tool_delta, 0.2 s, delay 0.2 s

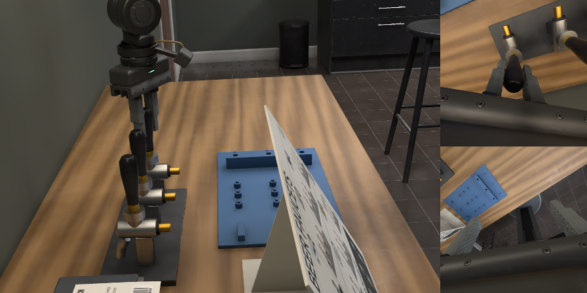R 97 41 1326, 0 100 0, 36 0 93, 110. L -152 387 991, 0 100 0, -52 0 -85, 26. Camera 552, -2 40 92, 100 5 0

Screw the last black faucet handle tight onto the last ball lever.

R500500500 L500500500500500606474
